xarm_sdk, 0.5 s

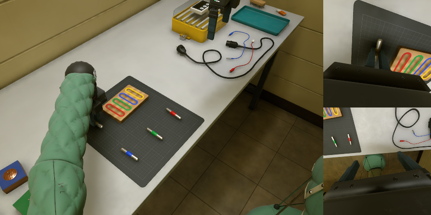R 607 -208 286, 0 0 -100, 0 -100 0, 110. L 874 158 18, 0 0 -100, -9 -100 0, 12. Camera 385 504 710, 35 -57 -75, -85 -52 0
right.set_servo_cartesian([606.9, -208.4, 285.7, -180.0, 0.1, 0.0])
right.set_gripper_position(850)
left.set_servo_cartesian([874.3, 157.6, 18.2, -179.7, -0.1, -5.3])
left.set_gripper_position(91)

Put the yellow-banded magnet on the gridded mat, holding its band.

right.set_servo_cartesian([606.7, -208.5, 285.8, -180.0, 0.1, 0.0])
left.set_servo_cartesian([874.8, 156.2, 17.7, -179.6, -0.1, -5.4])
left.set_gripper_position(268)
